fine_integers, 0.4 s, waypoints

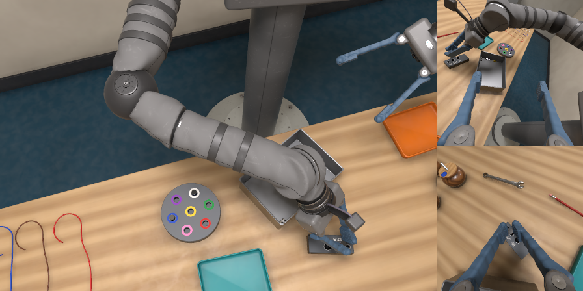R 656 43 74, 41 47 -78, 75 -66 0, 11. L 381 89 243, 25 -81 -53, -86 -44 27, 124. Camera 783 -224 937, -40 2 -92, 9 100 -2
65555,4323,7387,-24840,-11321,-8771,1053,38109,8934,24260,20150,-10391,8850,12400

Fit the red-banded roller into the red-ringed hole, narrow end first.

61469,-10493,8529,-26677,-8626,-8881,730,38107,8929,24262,20151,-10392,8851,12400
